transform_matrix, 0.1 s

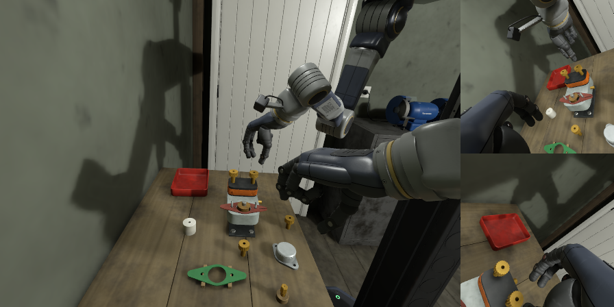R 425 -50 182, 1 -1 -100, 53 -85 2, 29, tips 15 25 124, 24 69 125, 6 68 125, -10 41 66, -21 39 60. L 394 239 226, 17 -23 -96, -56 78 -29, 55, tips 15 -12 124, 24 -82 125, 6 -82 126, -10 -40 66, -21 -39 60. Base. Camera 534 518 430, -6 -92 -39, -100 4 6
right matrix: 0.849 0.529 0.010 0.425 0.529 -0.849 -0.011 -0.050 0.003 0.015 -1.000 0.182; gripper: 0.029; thumb: 0.015 0.025 0.124; index: 0.024 0.069 0.125; middle: 0.006 0.068 0.125; ring: -0.010 0.041 0.066; little: -0.021 0.039 0.060
left matrix: -0.810 -0.561 0.172 0.394 -0.586 0.777 -0.230 0.239 -0.005 -0.287 -0.958 0.226; gripper: 0.055; thumb: 0.015 -0.012 0.124; index: 0.024 -0.082 0.125; middle: 0.006 -0.082 0.126; ring: -0.010 -0.040 0.066; little: -0.021 -0.039 0.060
base: 0.000 0.000 0.000

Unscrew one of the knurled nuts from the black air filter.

right matrix: 0.884 0.468 0.001 0.425 0.468 -0.884 -0.003 -0.042 -0.001 0.003 -1.000 0.163; middle: 0.006 0.069 0.125; ring: -0.010 0.040 0.066
left matrix: -0.862 -0.482 0.154 0.397 -0.506 0.821 -0.264 0.246 0.001 -0.306 -0.952 0.224; ring: -0.010 -0.041 0.066
